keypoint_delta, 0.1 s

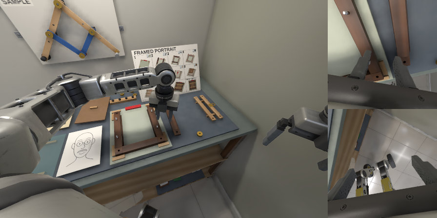R 346 302 147, 0 100 0, 83 0 -56, 110. L 1 396 354, -1 100 -1, 98 0 -22, 44. Base. Head 21 44. Camera 478, 0 70 72, 100 0 0

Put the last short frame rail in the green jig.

R500500500500500500500500500 L530504533502500525500500481 B500500500
